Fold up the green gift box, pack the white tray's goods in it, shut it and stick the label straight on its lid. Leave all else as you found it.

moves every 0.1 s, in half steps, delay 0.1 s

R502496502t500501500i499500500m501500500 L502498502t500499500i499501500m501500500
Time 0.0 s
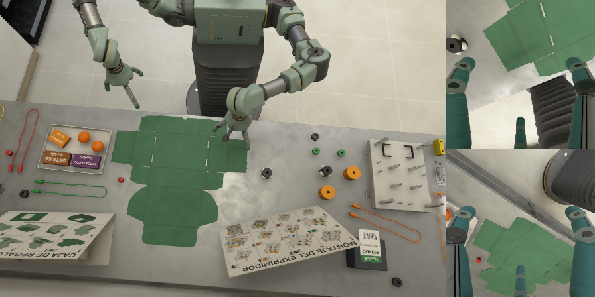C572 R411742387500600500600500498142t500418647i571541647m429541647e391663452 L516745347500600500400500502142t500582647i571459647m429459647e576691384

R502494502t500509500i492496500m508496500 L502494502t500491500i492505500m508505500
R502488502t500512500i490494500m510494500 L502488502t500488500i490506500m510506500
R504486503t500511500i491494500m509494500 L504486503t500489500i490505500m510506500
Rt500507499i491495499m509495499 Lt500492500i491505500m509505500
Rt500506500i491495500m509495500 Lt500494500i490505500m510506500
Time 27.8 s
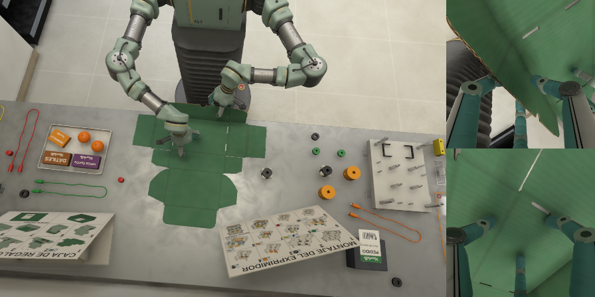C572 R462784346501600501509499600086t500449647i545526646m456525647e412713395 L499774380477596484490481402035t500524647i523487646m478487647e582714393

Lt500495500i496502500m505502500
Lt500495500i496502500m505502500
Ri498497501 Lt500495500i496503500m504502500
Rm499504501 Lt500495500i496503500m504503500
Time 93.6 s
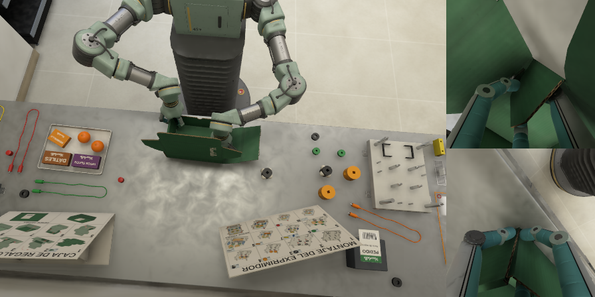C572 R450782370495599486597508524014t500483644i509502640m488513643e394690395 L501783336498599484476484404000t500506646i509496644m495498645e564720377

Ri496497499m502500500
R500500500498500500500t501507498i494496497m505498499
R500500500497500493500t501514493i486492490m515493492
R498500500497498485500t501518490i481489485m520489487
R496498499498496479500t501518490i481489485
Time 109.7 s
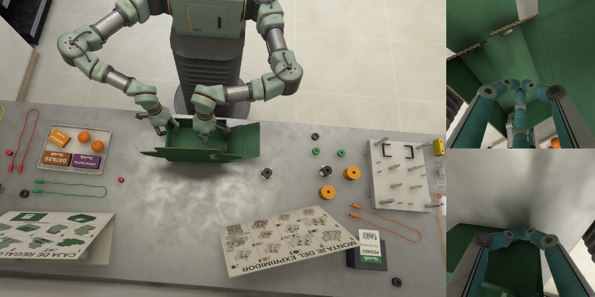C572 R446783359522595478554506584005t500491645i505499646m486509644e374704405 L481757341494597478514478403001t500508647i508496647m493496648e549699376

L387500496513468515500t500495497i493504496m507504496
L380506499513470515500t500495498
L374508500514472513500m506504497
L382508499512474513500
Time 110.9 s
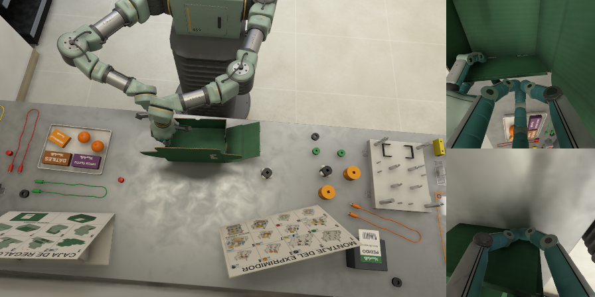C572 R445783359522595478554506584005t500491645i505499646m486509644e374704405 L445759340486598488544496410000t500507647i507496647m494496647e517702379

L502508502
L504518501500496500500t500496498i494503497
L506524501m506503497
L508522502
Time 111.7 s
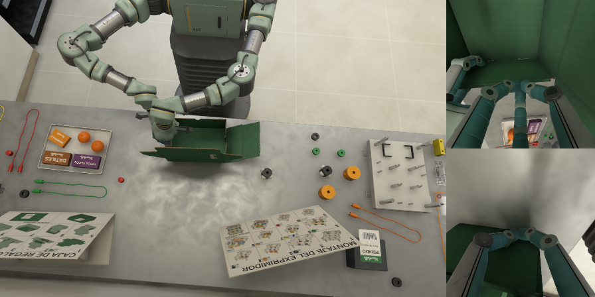C572 R445783360522595478554507584005t500491645i505499646m486509644e374704405 L446763341486598488546496411000t500507647i505496646m493496648e519705378

Rm518489488 L506542499t500480487i477514482m526515479
Rt500516491 L506548499t500481488
L506548501t500482489
Rt500512494i480492487m514492492 L504542501t500483490i480515485m526514480
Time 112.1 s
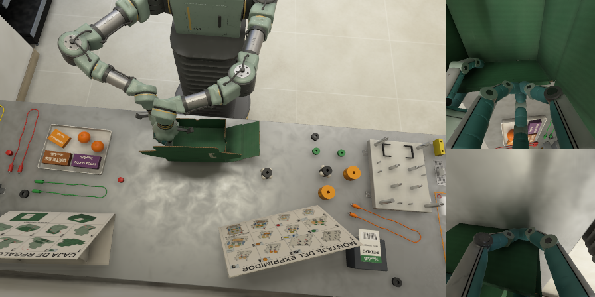C572 R445783360522595478554507584005t500491645i505499646m486509645e374705405 L446764340485598487546495412000t500505645i503495644m493496647e519706378

R502496498t500504498i493497496m505497497 L504528503t500491494i488510491m517510487
R502494498t500499500i501500500m499500500 L504512501t500506499i504501499m501500495
R502492500500500502500t500498500i502501500m498501500 L504496501t500515501i515494502m489493499
R502488500t500497500i502501500m497501500 L504480501t500518503i517493504m488492501
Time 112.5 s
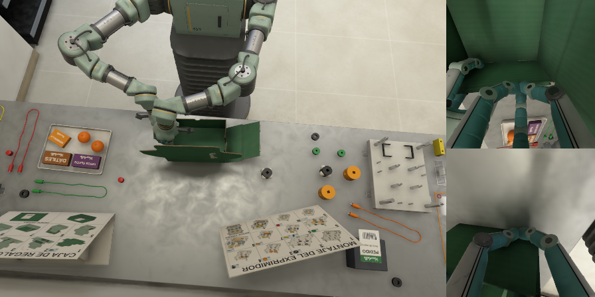C572 R446783359522595478554506584008t500489645i506500647m484510645e374704405 L447764340486598488546495411000t500508643i504496643m492496645e519706378

R502486502499500504500t500496499i503502499m497501499 L501470504t500517504i517491505m490493502
R503486505501500504500t500490500i514510500m490505500 L505468507t500507501i514493503
R503488507501500504500t500491501i513510500m491505501 L505476507t500501500i504498501
R503488505499502504500t500493502i510509501m495503502 Lt500498500i499501500
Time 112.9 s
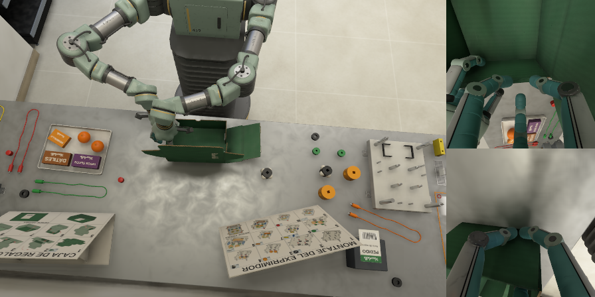C572 R445781359520596479554507584024t500481645i514505646m478513645e375702404 L447760340486598488546496411032t500525647i523487647m481489647e519703378

R502490500499502504500m500500501 Lt500498500
Rm503498500
Rt500499500m504497500
hold
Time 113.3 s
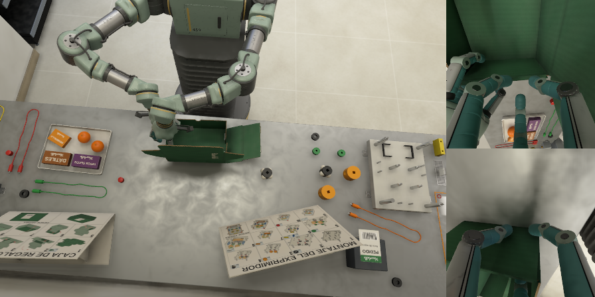C572 R445780359518596478555509583034t500477647i520512647m476514646e376701404 L447759340486598488546496411030t500523647i520489647m481489647e519703378

hold
hold
hold
R503496505 L504498501
hold
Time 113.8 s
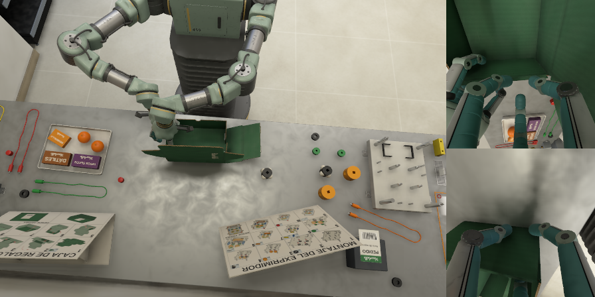C572 R445780359518596478555509583032t500476647i521512647m479512646e376701404 L447759340486598488546496411029t500523647i520489647m481489647e519703378

hold
R502498502
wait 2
R502452502 L546482513502494498500t500508500i506496500m493496500e540480494
R502408502 L589468526503488496500t500516500i514492500m485492500e585460490
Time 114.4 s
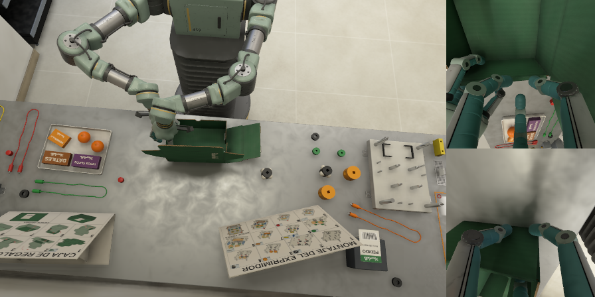C572 R445778360518596479555508583032t500476647i521512647m479512646e376700404 L449759341486598489547496412032t500525647i521488647m479488647e521702378

R504386503 L618458531503482496500t500523500i520488500m480488500
R505402505 L621462536505480497500
R504438503 L618466533508474502500
R502472500502500500500t500501500i499500500m501500500 L611472528511468506500
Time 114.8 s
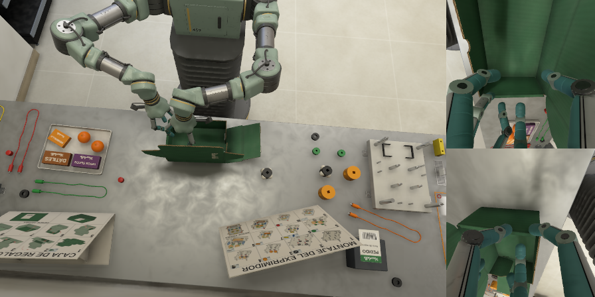C572 R446760360518596478555509583032t500476647i521512647m479512646e376689408 L470752346489599489558497418076t500547647i540477647m461477647e543693377

R512494492506500503500t500504499i495497498m505497498 L607476525512462511500
R530498481509498508500t500501500i499500500m501500500 L607478525514460513500
R562498463517498516500 L607478527513460515500
R590500448526498523500m499501501 L609478526511460514500
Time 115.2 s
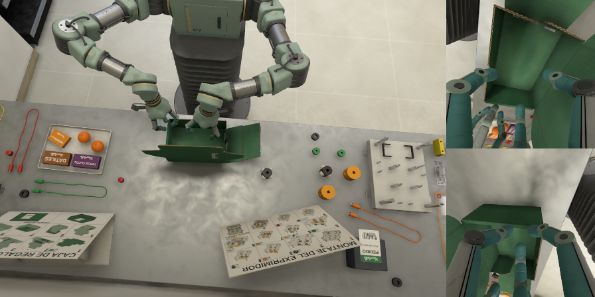C572 R450760356514598484554506584028t500478646i519511646m481511646e384687402 L489748350483598493576508435078t500547647i541476647m460476647e565690380

R599512444528498526500 L609480526512460513500
R587534452524498521500 L611484524512460513500
R552568472514498513500e597546452 L611490524512462511500
R520596490e549564467 L614498522513466509500
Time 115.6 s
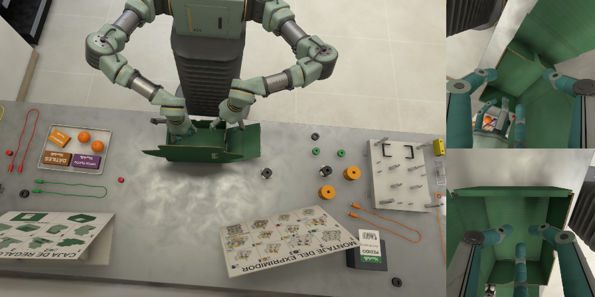C572 R465766347501600500552500585029t500477647i519511647m480512647e410689389 L510746354476597495588520457078t500547647i541476647m460476647e586690389

R500598500 L619504519513468507500
R495584503 L621510516513470507500
R498562502 L626514514513470507500
R500546502500500500500 L628516515515470507500
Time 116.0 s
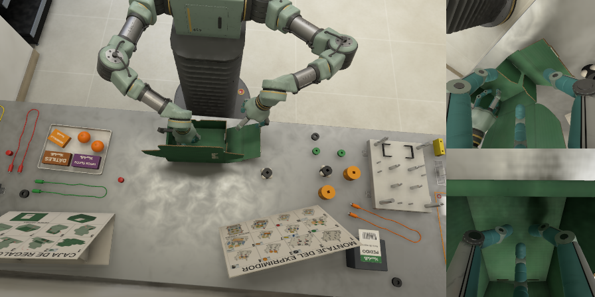C572 R465783347500600500552500585029t500477647i519512647m480512647e412699386 L532748357472596498594527478078t500547647i541476647m460476647e604695402

R500526502 L629516515515470505500e568524568
L620514511513472505500e557520564
L580510506508482502500
Ri500500501m499500501 L535506501504492501500
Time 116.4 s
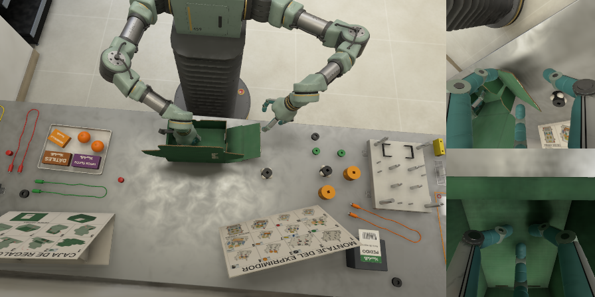C572 R466784347500600499552501585029t500477646i520511646m481511646e412700386 L554751359469595500595531496078t500547647i541476647m460476647e616699414

L504500499
hold
Rt500499501
Rm498500501
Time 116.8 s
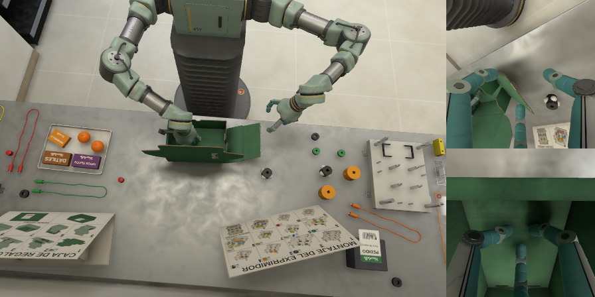C572 R466784347500600500552500585029t500478646i520512646m481512646e412700386 L555751359469595501595531497078t500547647i541476647m460476647e616699414

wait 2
Ri500500502m498499502
L496498499
Rt500498501 L494498499
Rm497500502 L494500499
hold
L496498499
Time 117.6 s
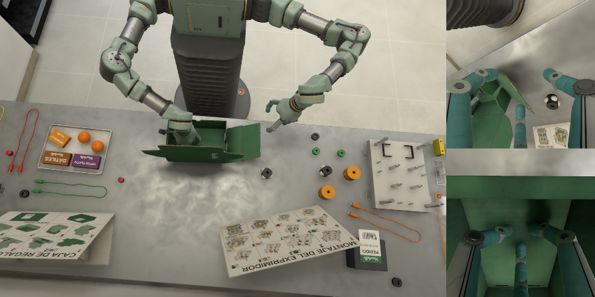C572 R466783347500600500552500585029t500477647i520511646m481511647e412700386 L554751359469595501595531497078t500547647i541476647m460476647e616699414

hold
Rm496500501
L498506500
L502544498
Rm495500502 L502584498
Ri499501502 L486590497
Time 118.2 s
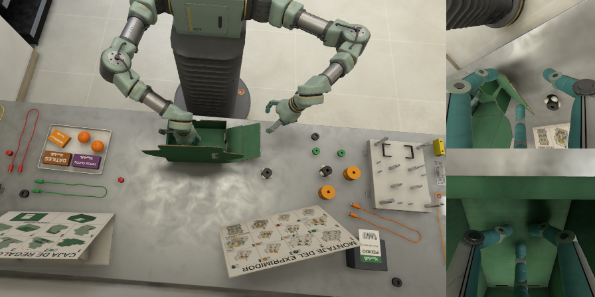C572 R466784347500600500552500585029t500477646i520511646m481511646e412700386 L554755359469595501595531497078t500547647i541476647m460476647e616702413

Rm495501502 L465566499
L441520501497500506500
L424484501494500511500
L416460502491500517500m499500500
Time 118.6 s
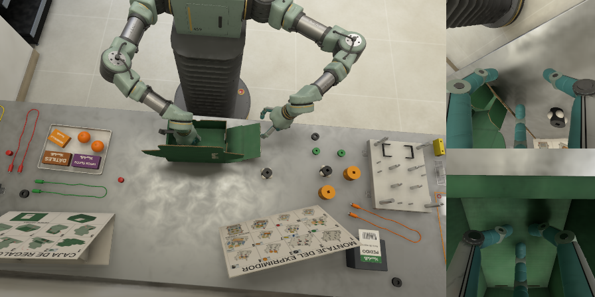C572 R466783347500600500552500586029t500477647i520511647m481511646e412700386 L548766358467594500594533497078t500547647i541476647m459477647e614706410

Rm494501502 L416452504490500518500
Ri500502502 L414458503486502520500e487488485
L412468503482502519500t500501500i501499500m498499500
Rt500498501i500502501 L408482502476502518500
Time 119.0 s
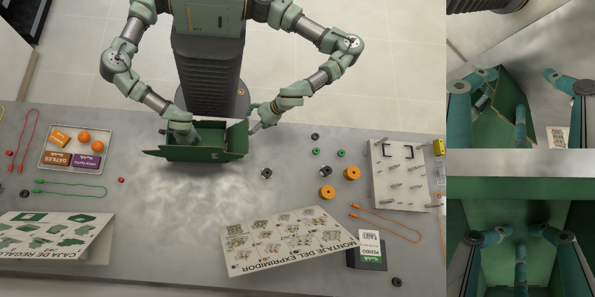C572 R466783347500600500552500586029t500477647i519511647m481511646e412700386 L532758359456590493590543493079t500547647i541476647m459477647e611704407

L406494502473502515500t500503500i503499500m496497500
L406508502467500510500m497497499
L409522505465496501500t500504500i503498500m495496499
Rm494502502 L417534506465492491500
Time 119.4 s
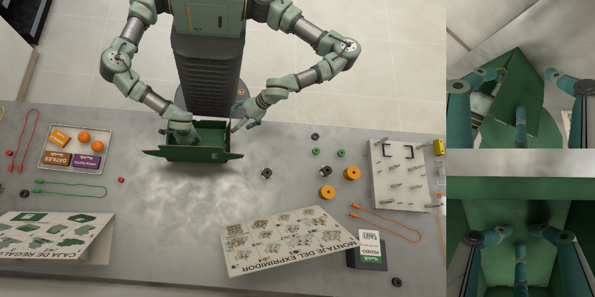C572 R466783347500600500552500586029t500477647i520511646m481511646e412700386 L515758359450583478586548485084t500550647i543475647m456475646e607706401

L427542508471488484500t500499500i499500500m499498500
L446534504480490486500i499501500
Rm493502502 L467524500492494488500t500496500i497502500m505499501
Ri500502502 L484514497498498491500i496503499m507501500
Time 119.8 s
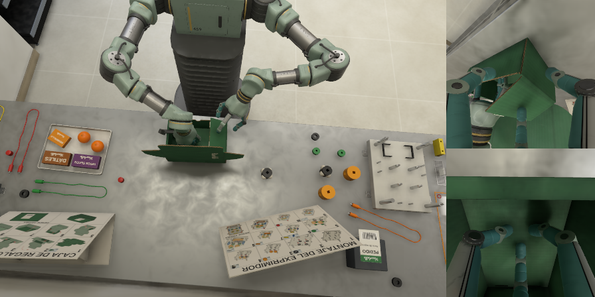C572 R466784347500600500552500586029t500478646i520511646m481511646e412700386 L503764360458582461591539483086t500550647i544475647m454475646e596707392

Rt500498502 L491510496502500492500t500490499i487507498m515507499
L493508496502502492500t500482496i478513494m525513495
Rm494501502 L493508496504502493500t500479495i476514493m527515493
R499520504t500497501i501502501 L493508495506500491500t500503501i505497501m498498501
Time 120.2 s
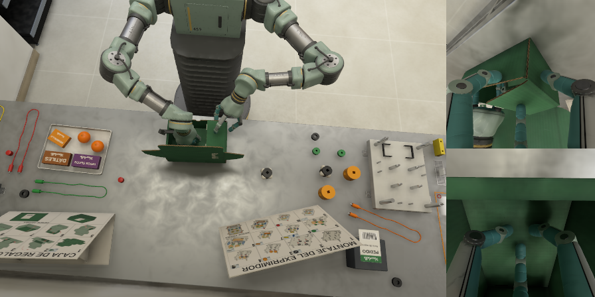C572 R466783347500600500552500585030t500478647i520512647m479512647e412700386 L502766359462584461592534483055t500537645i530482644m470483644e593706390

L491510492512500492500t500508502i511494503m488492504
Rm496501502 L488518489522500490500t500512502i515492503m481489505
Rt500497501 L488524487533498488500t500506501i506497501m487492502
L492528490536500485500t500501500i501500500m492495501
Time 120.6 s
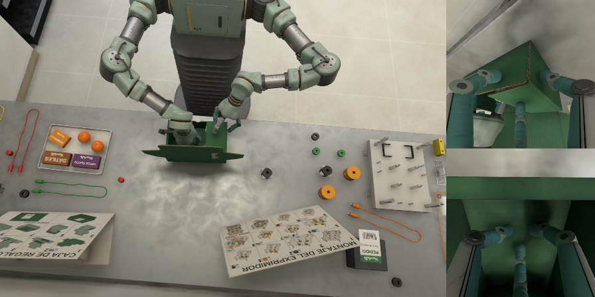C572 R466783347500600500552500585030t500478647i520512646m479512647e412700386 L501769358466589470594531486076t500546647i540477647m460477647e587704387

Rm497501502 L495532493534504482500t500495500i496502500m500501500
Rt500496501 L500532498528510481500i496502500m503503500
L502530500522512482500t500495500i495502500m509506499
L504526503513510486500t500501500i496503500m510506500
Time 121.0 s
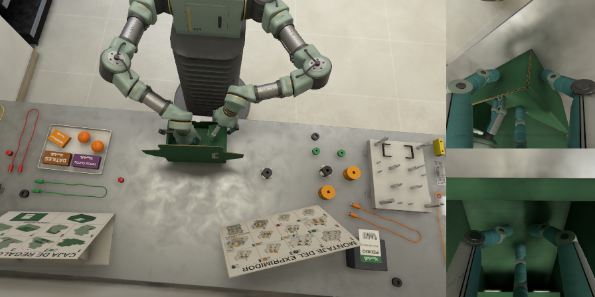C572 R466783347500600500552500585030t500477647i520511646m479512647e412700386 L500775357476596489597523488075t500543647i537478647m456474647e579703383

Rm497501502 L505520505506506491500i495503500m510506500
Ri500502502 L507516507501504494500t500498500i499501500m501501500
Rm498501502 L509512508499502494500t500492499i493504498m505504498
L507512507499502494500
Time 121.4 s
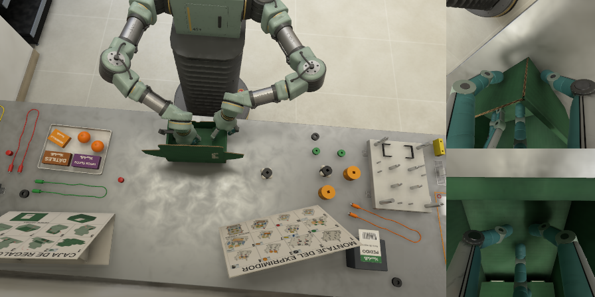C572 R466783347500600500552500585030t500477647i520511646m479511647e412700386 L501778358481598494597518485067t500542647i533481647m462477647e577704382

Rm498501502 L507512505501502494500
hold
Lm503503500
Rm498501502
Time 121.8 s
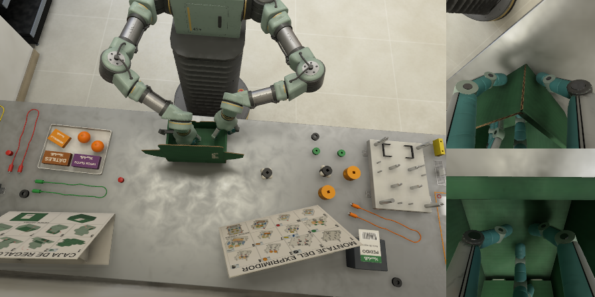C572 R466783347501600500552500585030t500477647i520511647m479511647e412700386 L502780359484599494598515484057t500536646i528484645m464478646e577704382

Rm499501502
Lt500495499i496502499m507505499
Rt500498501i500503501
Rm499502501 Lt500495500i496502500m507505499
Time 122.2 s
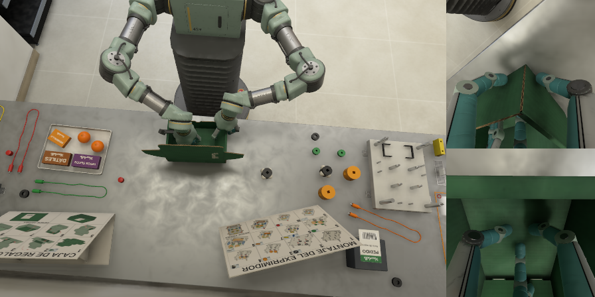C572 R466783347501600500552500585031t500476647i520511647m480511647e412700386 L502780359484599494598515484053t500533645i526485645m466479646e577704382

Ri499503501 Lt500495499i494503499m507505498
Ri499503501 L502500500498508498500t500494499i493504499m508505499
Rt500499501 L504502501495522495500t500492498i491505497m508506498
L508504502491534492500t500491498i490507497m508506498
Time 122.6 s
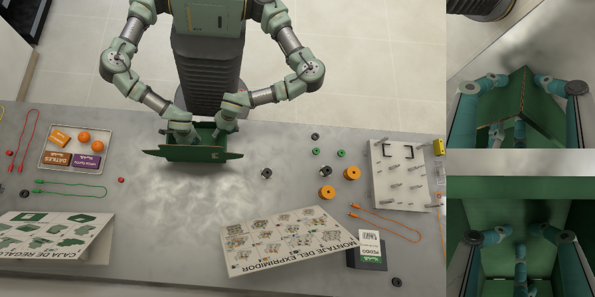C572 R466783347500600500552500585031t500477647i521511647m480511647e412700386 L503780359485599494597514481046t500531646i524485645m471482645e577704382

L510504502488540489500t500490498i489509496m508506498
Ri498503501 L510504502488540489500t500490497i489509496m508506498
L510502502488542487500t500490497i489510495m509506497
Rt500499500 L512502500489542486500t500490497i489511495m510506497
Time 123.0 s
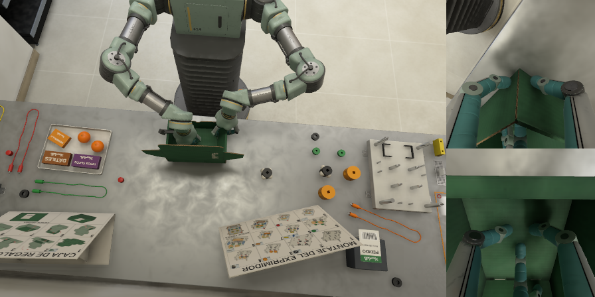C572 R466783347500600500552500585031t500477647i520512647m480512647e412700386 L504781360489599491590506457034t500525645i519487644m476486644e577705382

L512500500489542486500t500494499i495509498m504502500
L512500500489542484500t500498500i499508499m498498501
L513500498489542484500t500501501i502507500m497496502
Rm500501501 L511500494489542482500t500503501i502503500m498496501
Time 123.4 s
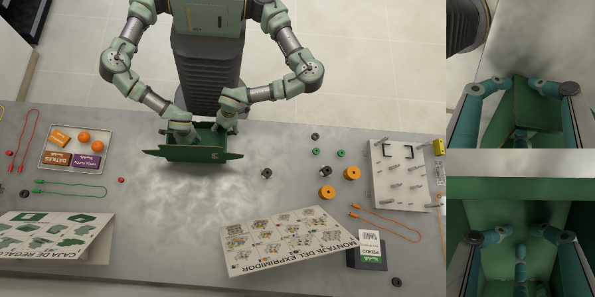C572 R466783347501600500552500585031t500477647i520512647m479511647e412700386 L506781361494599486576495435031t500522645i518489645m476486645e576705381

L510500490489540482500t500504501i501499501m499500500
Ri498503501 L509500487491538482500t500497498i493504497m508506497
L509500487493532484500t500487495i483513491m519512492
Rm501502500 L506502489494522489500t500484493i479516487m523514489
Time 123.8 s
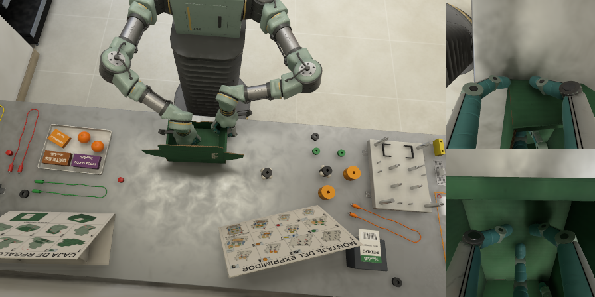C572 R466783347501600500552500585030t500477647i519512647m479511647e412701386 L508781359501598481557484419035t500522644i520485645m473485646e574704380

L504502491497514493500t500486494i478517487m524512489
L502502490t500486494i478518486m526511488
L502502490t500486493m527510487
Ri501502502 L502504492496504497500t500485493i479520486m527510487
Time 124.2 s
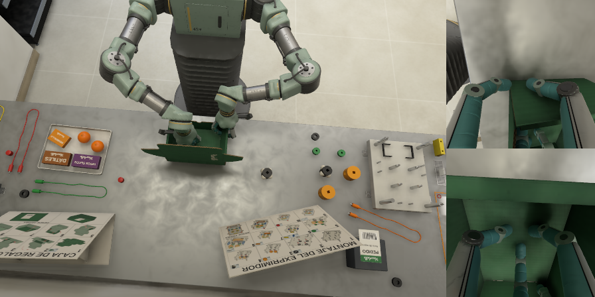C572 R466784347500600499552501585029t500476647i518512646m480512646e412700386 L508782358502598480550482415029t500518644i516485644m476489645e573704380

Rm500501501 L500504492496506497500t500484492i478521484
Rt500501500i502502502 L500502492498506500500t500484492i477522484m524508488
Ri503502502 L499500494499504504500i477523483m522506489
Ri504503502 L499500496498504510500i479523484m520503490
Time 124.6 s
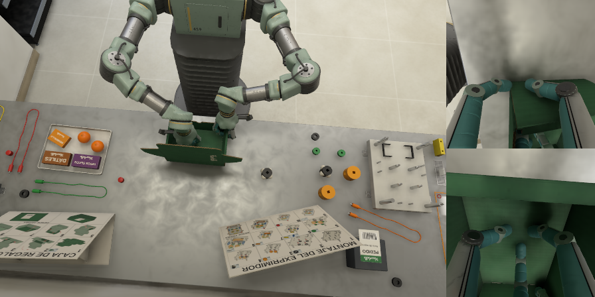C572 R466784347500600499552501585028t500477646i517511646m481511646e412700386 L509782357502598480548481414021t500516643i514485644m482494643e574705380

Ri505503502 L498498498498504512500
Rm498501501 L498498498498504512500
Rt500501501i506503503m498501502 L499498496498504512500t500486492i481523484m520501491
L499496496497506514500
